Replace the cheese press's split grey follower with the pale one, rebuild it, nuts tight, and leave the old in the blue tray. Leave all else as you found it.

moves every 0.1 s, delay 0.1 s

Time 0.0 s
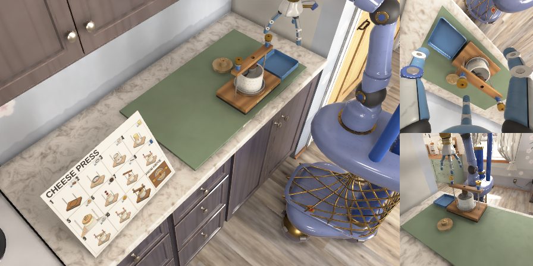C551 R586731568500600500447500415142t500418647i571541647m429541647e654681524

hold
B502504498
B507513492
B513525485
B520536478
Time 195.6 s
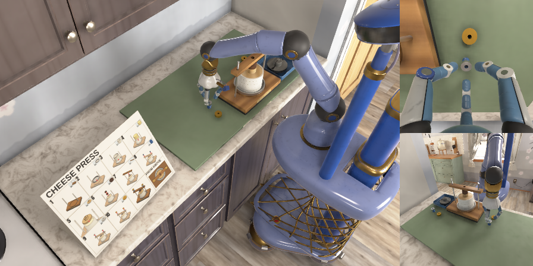C551 R507787527500600500404500471038t500473647i523513647m477513647e576693495

R501522500t500503500i498499500m502499500e491506498
R500519500t500504499i496498499m504497499
R500513501t500502500i498499500m502499500
R501506501
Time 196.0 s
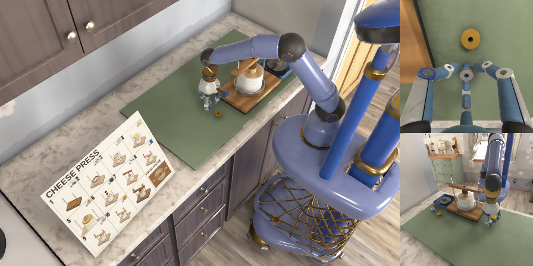C551 R507795527500600500404500471033t500476646i521512646m479512646e573695495

hold
R500500500
Rt500503500i498499500m502499500
Rt500505500i496498500m504497500
Rt500505500i496498500m504497500
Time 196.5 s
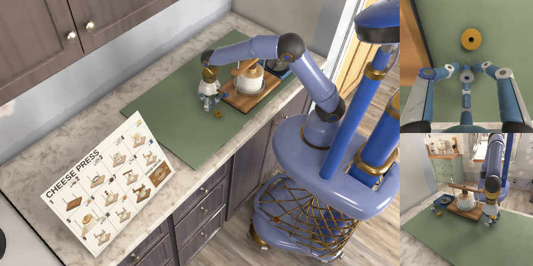C551 R507796527500600500404500471032t500476647i521512646m479512647e572695495

Rt500505500i496498500m505497500
Rt500505500i496497500m505498500
Rt500505500i496497500m505498500
Rt500505500i496497500m505497500
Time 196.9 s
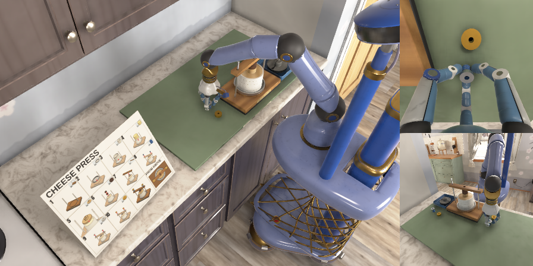C551 R507796527500600500404500471020t500483647i516510647m484509647e572695495

Rt500501500i495497500m501499500
Rt500504498i495497497m506496497
Rt500509495i489494493m512493493
Rt500511494i488493492m514492492
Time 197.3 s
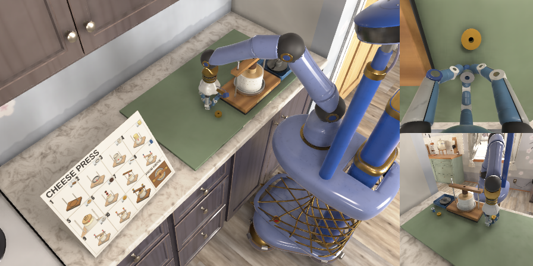C551 R507796527500600500404500471016t500484647i514508647m486508647e572695495

Rt500508496i490495495m511494494
hold
Ri490494495
hold
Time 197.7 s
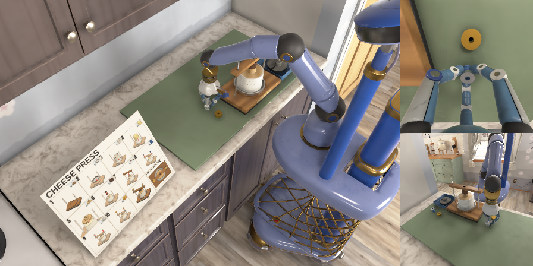C551 R507796527500600500404500471014t500486646i514508646m487507647e572695495

R500498500
R500493500
R500486500
R501474500
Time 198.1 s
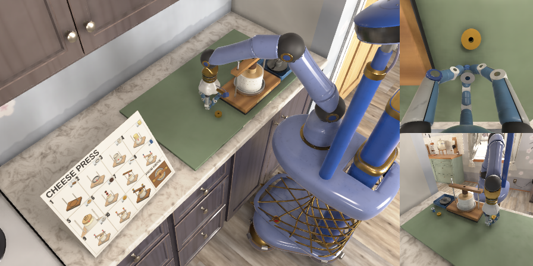C551 R507795527500600500404500471014t500486646i514508646m487507647e573695495

R501463500
R502453501t500508496i489494494m511495494
R504449501t500509496i488493493m513494493
R506448502t500510495i486492492m514493492
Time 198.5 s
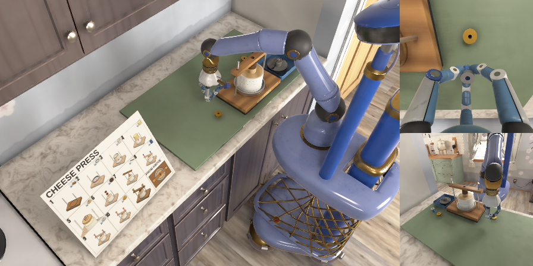C551 R508780527500600500404500471014t500486646i514508646m487507646e578691494

R508448502t500511495m514492492
R512449503i485492492
R516450505
R520452506
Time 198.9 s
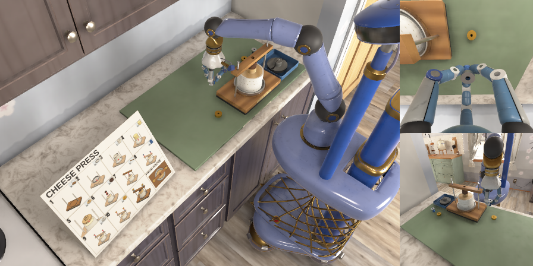C551 R511758528500600501404500471013t500486646i514508646m488507646e586687494

R525455507
R532460509
R537466511499499499500
R536476511
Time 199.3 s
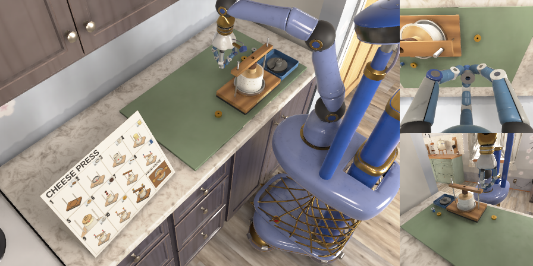C551 R522739531499600501404500471013t500486646i514508646m488507646e596683495

R532485509
R521495506
R511501503
R504503502
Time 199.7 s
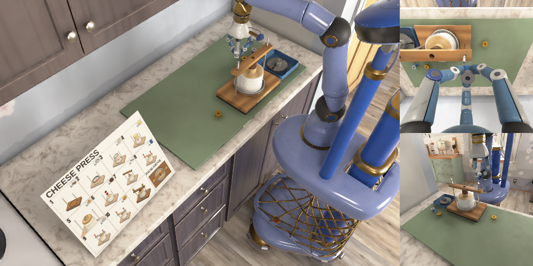C551 R535731535500600500404500470013t500486646i514508646m488507646e606680495

hold
R501500500
hold
R500500500
R500500500
hold
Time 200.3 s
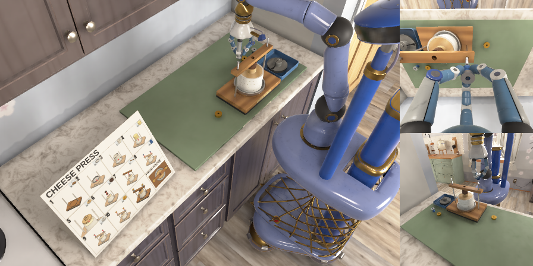C551 R536732535500600500405500470013t500486646i514508646m488507646e607680495

hold
R500501500
R500503501
R499505501
R499505501i485491491m515493492
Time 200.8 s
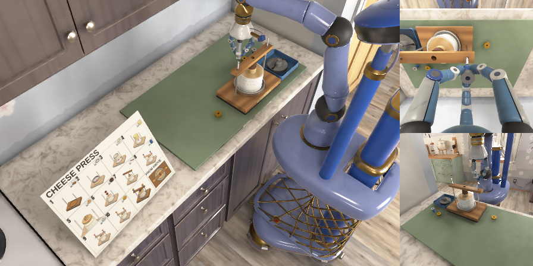C551 R536733535501600500405500470013t500486646i514508646m488507646e607680495

R499506500
R500506500
R500505500
R500505500
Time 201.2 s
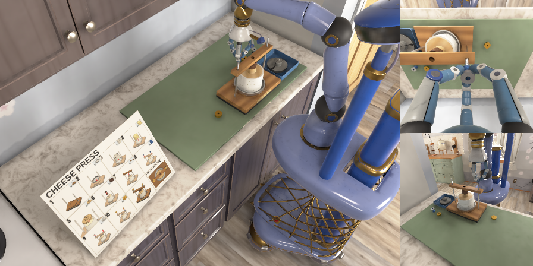C551 R536736535501600500405501470013t500486646i514507646m488507646e607680495

R500505500
R501505500
R501505500
R500505500
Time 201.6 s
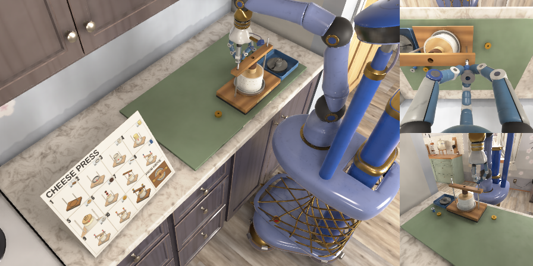C551 R536738535501600500405500470013t500486646i514507646m488507646e607680495

R500505500
R501505500
R501505500
R500505500
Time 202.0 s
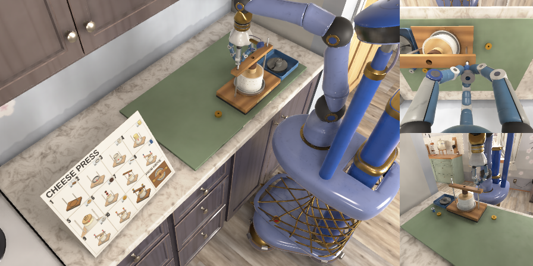C551 R536741535501600500405500470013t500486646i514507646m488507646e607680495

R500506500
R500506500
R501505500
R500504500
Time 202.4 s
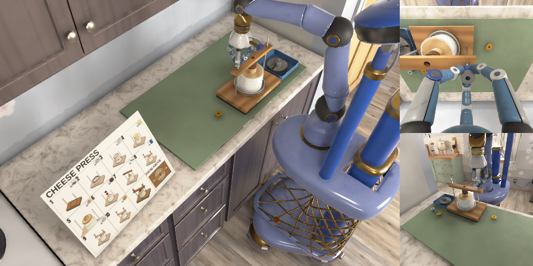C551 R536743535501600500405500470013t500486646i514507646m488507646e607680495

R500503500
R500502500
hold
hold
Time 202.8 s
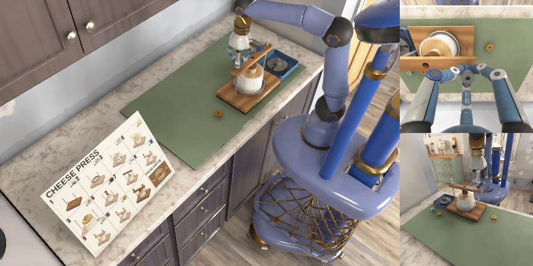C551 R536745535501600500405500470013t500486646i514507646m488507646e607680495

R500500500
R500502500
R500504501
R499505501
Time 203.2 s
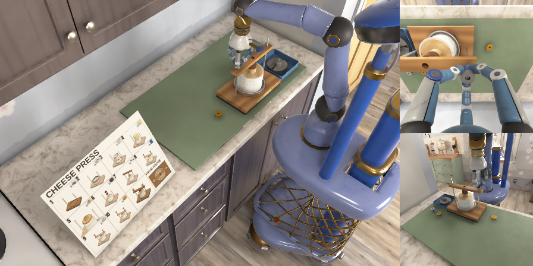C551 R536745535500600500405500470013t500486646i514507646m488507646e607680495

R500506500
R500505500
R500504500t501510495m513493492
R500503500
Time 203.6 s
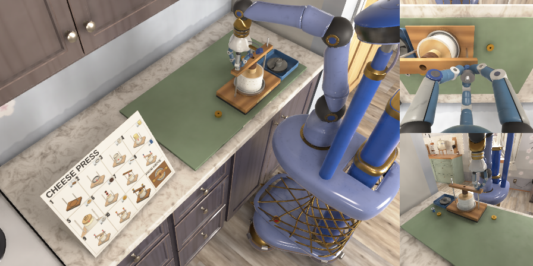C551 R536748535500600500405500470013t500486646i514507646m488507646e607680495

hold
hold
Rt501508496i488494494m510495495
R500499500t500503499i496498498m503498499
